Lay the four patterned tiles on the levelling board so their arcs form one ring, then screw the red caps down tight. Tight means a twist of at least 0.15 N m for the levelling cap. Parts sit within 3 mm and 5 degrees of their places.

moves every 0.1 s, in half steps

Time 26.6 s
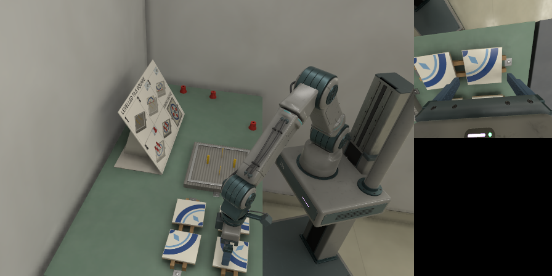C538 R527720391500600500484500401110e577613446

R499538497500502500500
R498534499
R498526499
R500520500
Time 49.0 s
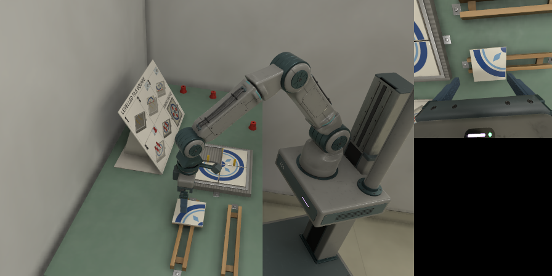C538 R494715430500600501489501401110e563613467

R491538468
R497524491
hold
R500500500
hold
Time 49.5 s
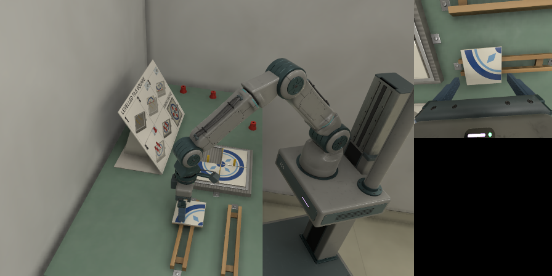C538 R493720428500600500489501401110e560616464

R500502500
R500518500
R502536501
R502538501500502500500
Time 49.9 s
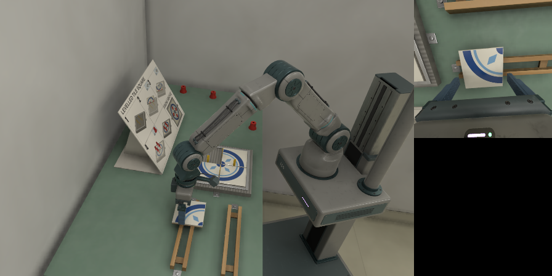C538 R494725428500600501489501401110e559618463

R500530500
R500514500
hold
hold
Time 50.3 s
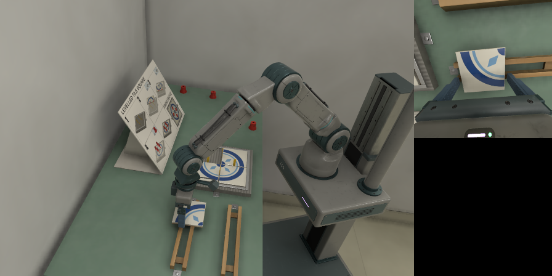C538 R494727428500600500488500401110e558619462

R500500500500500500478
hold
hold
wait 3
R499472502
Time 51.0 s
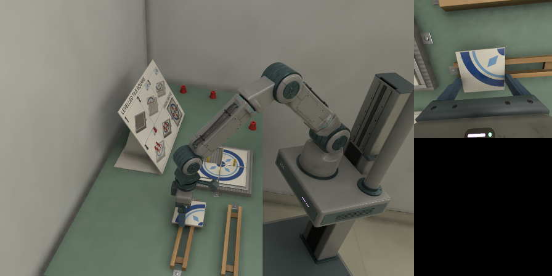C538 R494727428500600500488500401099e558619462

R501442504
R506420521
R511422543
R515446572
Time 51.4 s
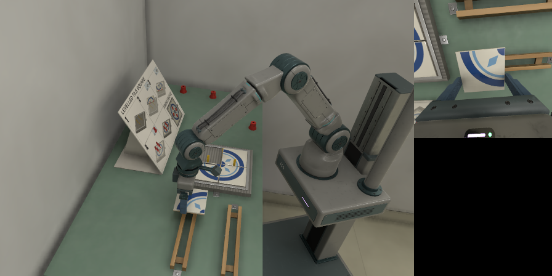C538 R495713432500600500488500401099e564612467

R521478591
R523498600
R524504602
R524506602500502500500
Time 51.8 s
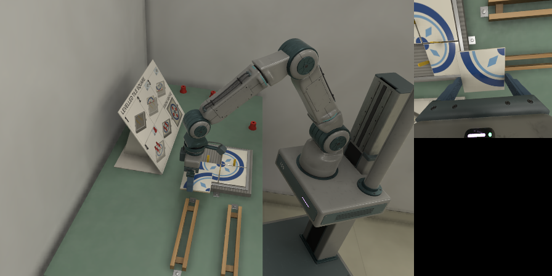C538 R499711453500600500488500401099e570605477

R524506602
R524504602
R522504602
R522504602
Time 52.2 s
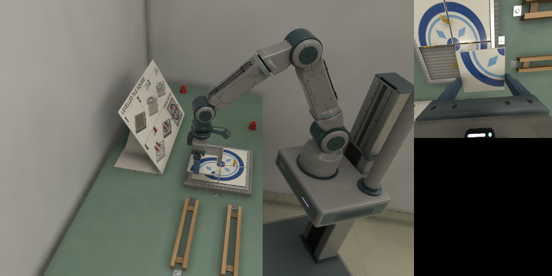C538 R504713475500600500487500401099e575601486

R522506602
R525506600501502498500
R523504598
R519502578
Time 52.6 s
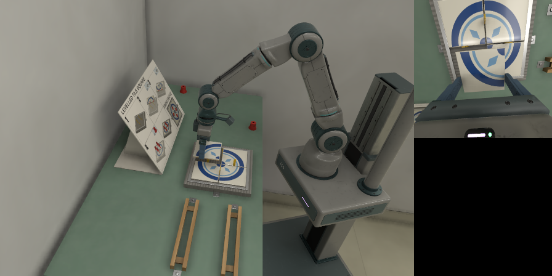C538 R509714496500600500486500401099e577600493

R515502553
R506500527
R501500509
hold
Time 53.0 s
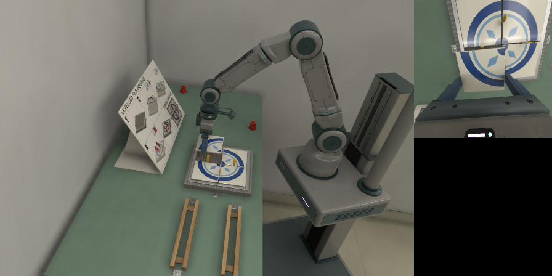C538 R511714504500600500486500401099e578599496

hold
R499518497
R499538496497500501500
R499544496496500501500
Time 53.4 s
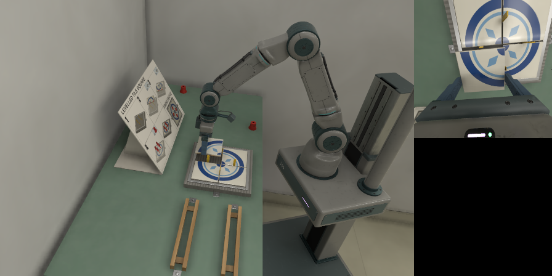C538 R511719503500600499486499401099e576601496

R501534498e481512515
R503524497
R506516494
R504514493
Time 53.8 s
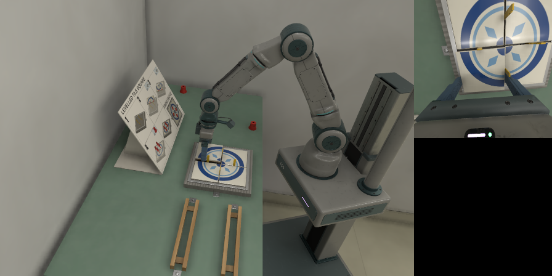C538 R511725503500600498486498401099e573603498

R501512496
R501510498498500499500
R501506498
R501504498
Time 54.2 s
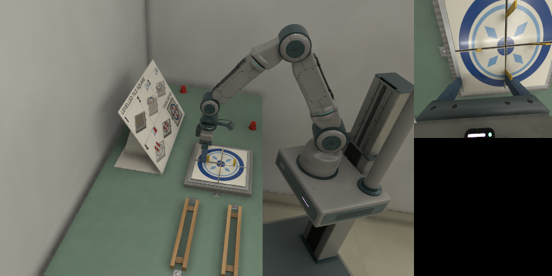C538 R511727502500600497486497401099e571604498

hold
hold
R501502498500500500511
hold
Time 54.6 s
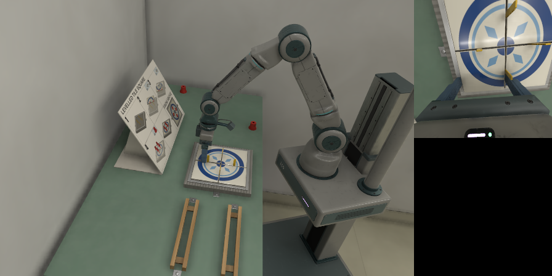C538 R511727502500600497486497401110e571604499

hold
hold
R500486500503500499500
R500456500504500499500
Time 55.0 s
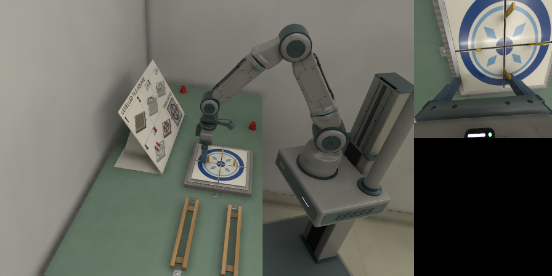C538 R511725502500600498486498401110e572603498

R498432512503510503500
R497422535503524505500
R492440565501544511460
R489474589497562516460
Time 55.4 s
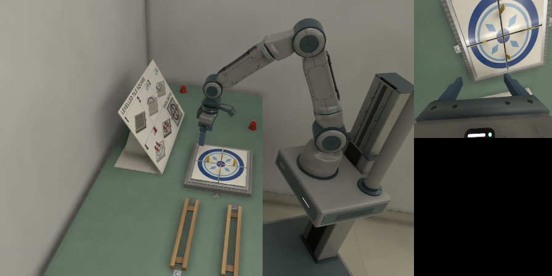C538 R510711512494600500463497407080e581598497

R488498605494574519460
R486504611491576520482
R486504609487576521500
R486504609485576520500
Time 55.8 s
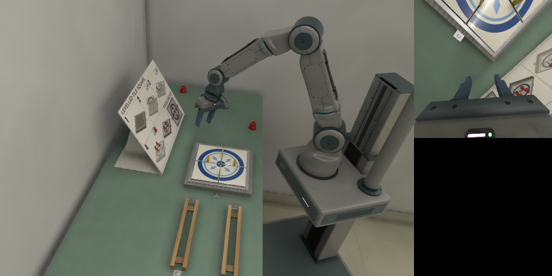C538 R507712535479598499420482442052e581599504

R486504609481576521500
R486502609479574521500
R483502608476574522500
R477502606474574521500
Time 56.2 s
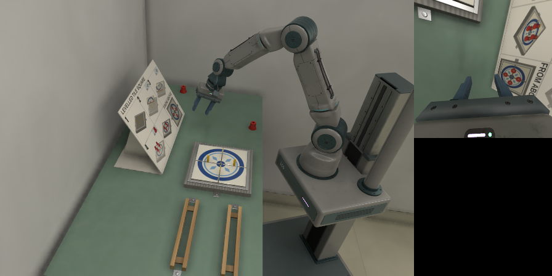C538 R503713558464593500407464497052e579602514

R469502604470574522500
R462502601466572523500
R452502598464570522500
R444502596462568521500
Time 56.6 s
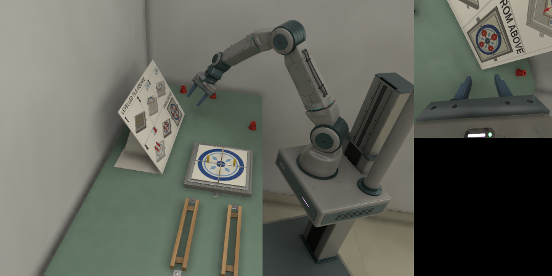C538 R494713580450586499427458554052e574610526

R436502589460566521500
R431502585457562522500
R426502581457560522500
R423504578456556520500
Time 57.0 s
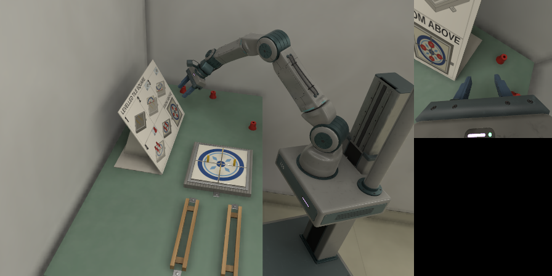C538 R479714598437578499468474591052e566623538

R419512571458550520500
R414522565460546519500
R422526547469534513500
R440528525483518507500
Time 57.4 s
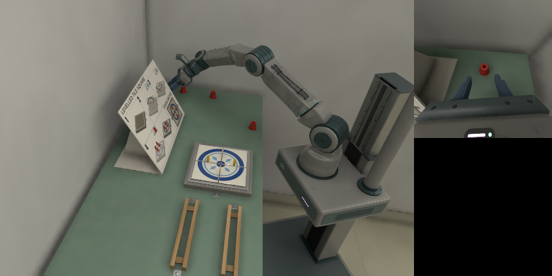C538 R462718611429571499498499600052e557643547

R463522509494508505500
R483510501
R494502498499500502500
R499498497
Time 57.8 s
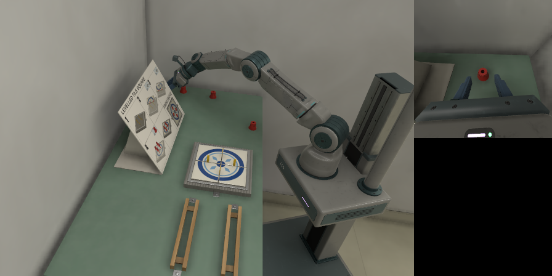C538 R459721612428570500500500600052e555649549

hold
R492508499
R475524498
R463534497
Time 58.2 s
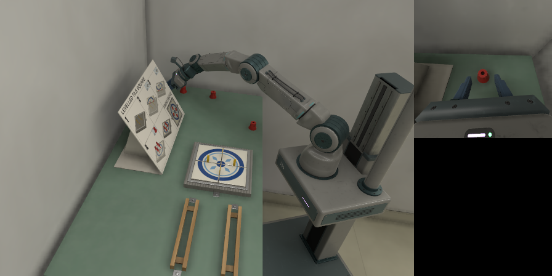C538 R456724611428570500500500600052e554653549

R463532497
R475522498
hold
hold
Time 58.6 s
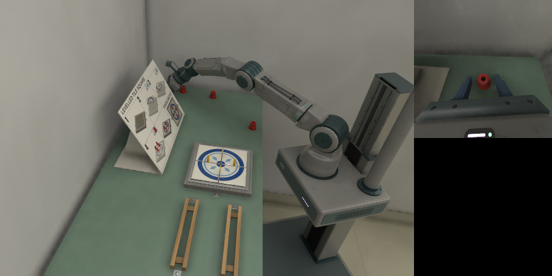C538 R451728611428570500500500600052e551661550

R500498500
R500500500500500500462
hold
hold
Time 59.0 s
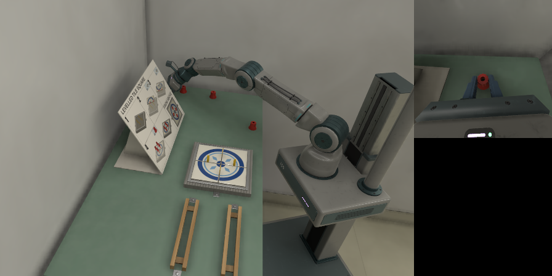C538 R451728611428570500500500600026e551661550

hold
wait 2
R500470500
R503438499
R513412492501498498500
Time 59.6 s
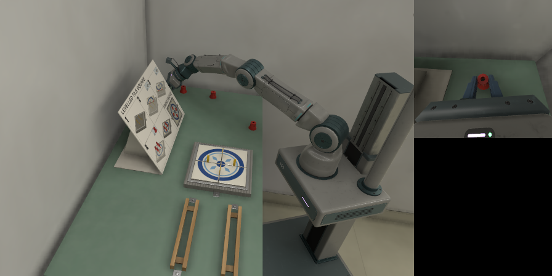C538 R451721611428569500500500600026e551657549

R530410484503496497500
R557432472504492495500
R583464457505486491500
R595490446506482489500
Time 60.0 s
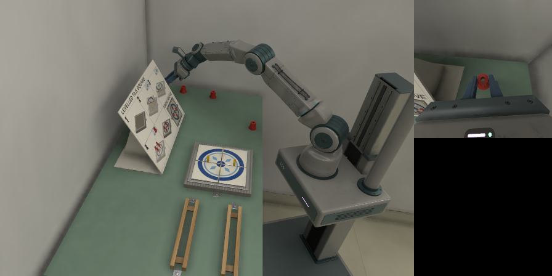C538 R463707605431572498494497600026e558637543

R595500440504480489500
R589506430504476487500
R584508422507472485500
R573508410507466483500
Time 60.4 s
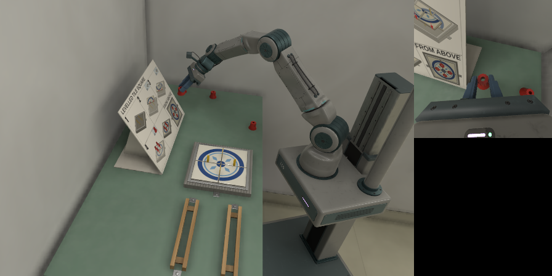C538 R482708591438578490477494597026e567620536

R563506402506460481500
R550508396505456483500
R541508391503452484500
R533506389501450484500
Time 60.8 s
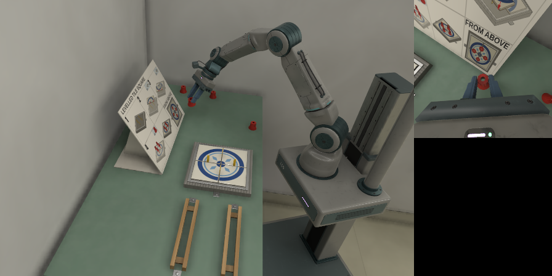C538 R494709569453585477447494585026e571612527

R528506387500448485500
R526506385497446489500
R526504385494446492500
R528502387492448493500
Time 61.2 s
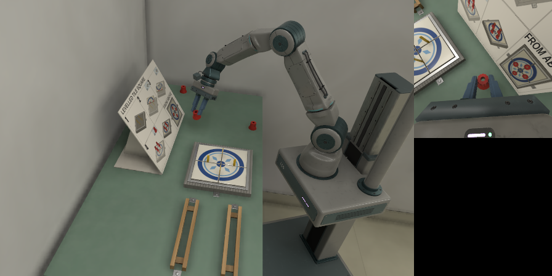C538 R500710545472588461419500558026e572608520

R525502388491448495500
R526502386489448496500
R527502389484450499500
R528500387481452500500
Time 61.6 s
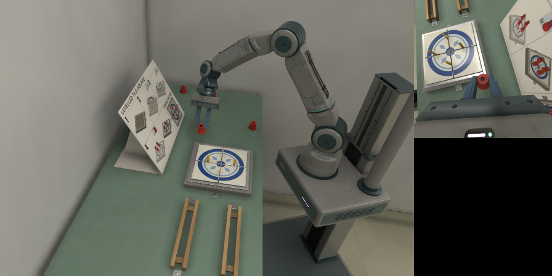C538 R506710520492584447403506524026e571607516

R527500389480452502500
R525500388478452503500
R524500392475456505500
R521498414477466505500
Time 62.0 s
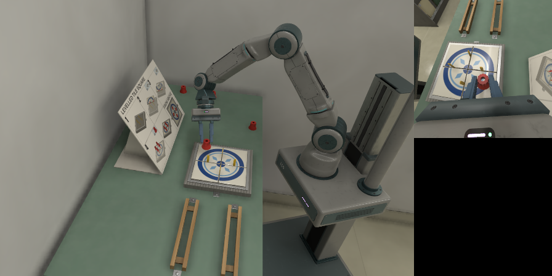C538 R512710497511575434401504488026e568608513

R515498440484476505500
R507498471491488503500
R503500490497496501500
hold
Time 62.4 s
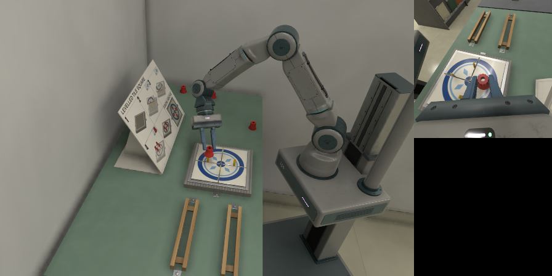C538 R514710489517570430403500477026e567609513

hold
R497512501
R496524501
R497530501
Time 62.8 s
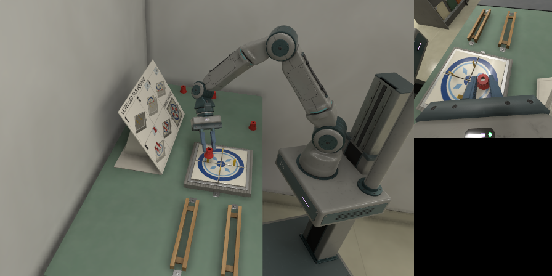C538 R514712489517570430403500477026e565611513

R500530500
R500524500
R500516500
R500510500
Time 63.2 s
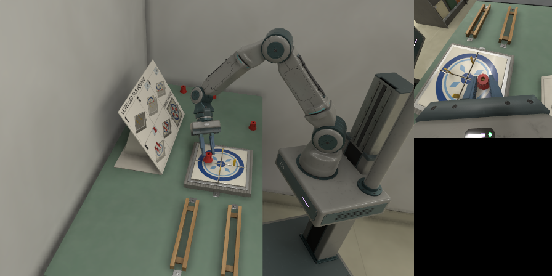C538 R513718489517570430403500477026e563613514

R500508500
hold
hold
R500506500500500500526
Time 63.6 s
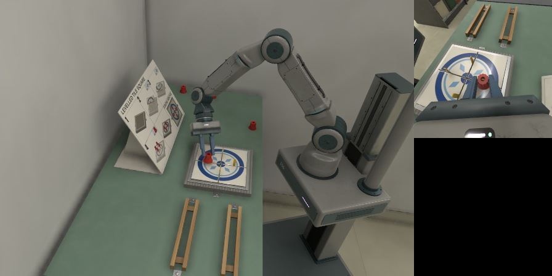C538 R513718489517570430403500477026e563613514

hold
hold
hold
R500498500516496503500
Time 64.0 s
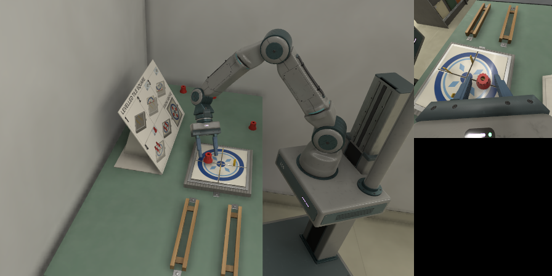C538 R513719489517570431403500477052e562614514

R500500500543488511500
R500500500563478520500
R500502500568470524500
R499504502567462528500
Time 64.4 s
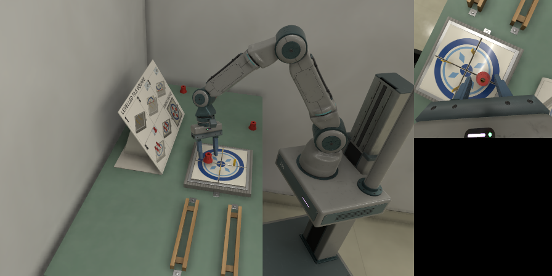C538 R513719489513595471409500459052e569605500

R499504504565452533500
R497502501549434532500
R498500499521410519500
R499502502505394504500
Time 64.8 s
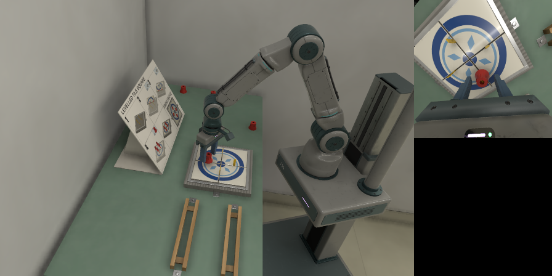C538 R513720489500600500445500417052e577600489

R499500502502390501500
R501500498500390500500e498500533
R500500500501390498500
R499500504501390498500
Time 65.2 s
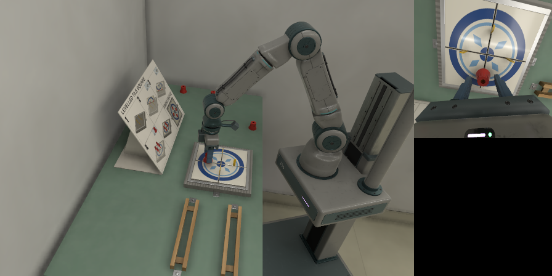C538 R513720489500600500523500403052e576600496

R500500500500388500500
R503500499500388500500
R500500500500390500500
R500500500500390500500
